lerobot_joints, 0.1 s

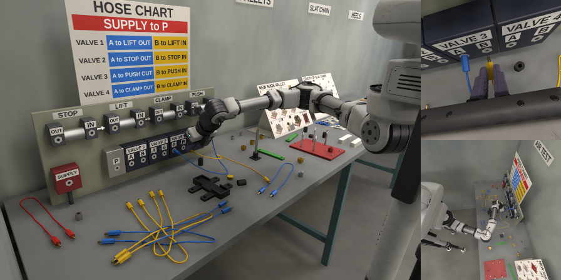R joints 24 92 -95 107 -126 75 80, 794 264 98, 60 11 -79, 18 -98 -1, 11. Torso joints 614. Base. Camera -50 710 504, 79 -50 -36, -53 -85 2
{"j1.pos": 23.9, "j2.pos": 92.5, "j3.pos": -94.7, "j4.pos": 107.2, "j5.pos": -125.9, "j6.pos": 75.3, "j7.pos": 79.9, "grip.pos": 10, "t1.pos": 613.6, "forward.pos": 0.0, "left.pos": 0.0, "turn_left.pos": 0.0}

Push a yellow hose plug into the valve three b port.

{"j1.pos": 22.9, "j2.pos": 92.6, "j3.pos": -94.6, "j4.pos": 105.3, "j5.pos": -125.3, "j6.pos": 75.2, "j7.pos": 78.9, "grip.pos": 0, "t1.pos": 613.7, "forward.pos": 0.0, "left.pos": 0.0, "turn_left.pos": 0.0}
